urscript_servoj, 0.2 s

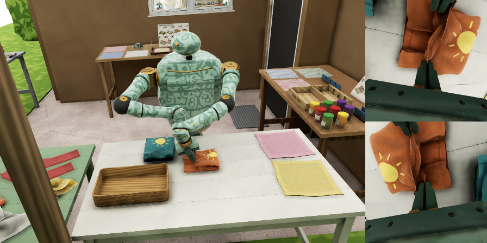R joints 94 29 -110 126 79 -72 127, 368 -34 866, 16 28 -95, 1 -96 -28, 2. L joints 86 -10 -95 54 125 -123 -72, 481 -31 866, -15 27 -95, 2 96 27, 3. Torso joints 303. Base. Camera 1652 -120 1736, -88 3 -48, 7 100 -5
servoj([1.6322, 0.4984, -1.9209, 2.2061, 1.3717, -1.2622, 2.2161]) # right
rq_move(250) # right
servoj([1.5030, -0.1766, -1.6544, 0.9457, 2.1876, -2.1417, -1.2538]) # left
rq_move(249) # left
set_torso([0.303])
set_base([0.000, 0.000, 0.0000])

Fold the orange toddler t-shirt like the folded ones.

servoj([1.5708, 0.5578, -1.9360, 2.2063, 1.2790, -1.2122, 2.1705]) # right
rq_move(243) # right
servoj([1.4605, -0.2557, -1.6654, 0.8172, 2.1342, -2.1290, -1.3021]) # left
rq_move(251) # left
set_base([0.000, 0.000, 0.0004])
